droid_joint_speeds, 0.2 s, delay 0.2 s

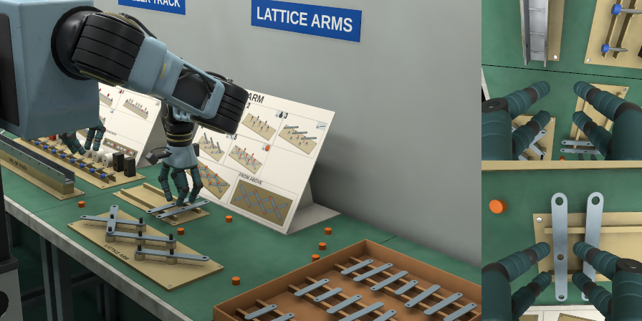R joints 61 2 -92 72 63 -78 -17, 424 60 52, 0 1 -100, 1 100 1, 22, tips 18 -19 131, 19 19 131, -19 19 131, -19 -19 131. L joints 76 93 -103 127 -100 63 39, 328 336 131, 2 -14 -99, 100 9 0, 23, tips 19 20 131, 19 -20 131, -19 -20 132, -19 20 131. Torso joints 792. Base. Camera -491 -1167 662, 63 70 -32, 74 -67 1

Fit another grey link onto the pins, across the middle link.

[-0.07, -0.05, -0.03, -0.14, -0.04, 0.09, -0.05, 0.80, 0.000, 0.000, 0.000, 0.000, 0.000, 0.000, 0.000, 0.000, 0.000, 0.000, 0.000, 0.000, 0.00, 0.00, 0.00, 0.00, 0.00, 0.00, 0.00, 0.79, 0.000, 0.000, 0.000, 0.000, 0.000, 0.000, 0.000, 0.000, 0.000, 0.000, 0.000, 0.000, 0.000, 0.000, 0.000, 0.00]
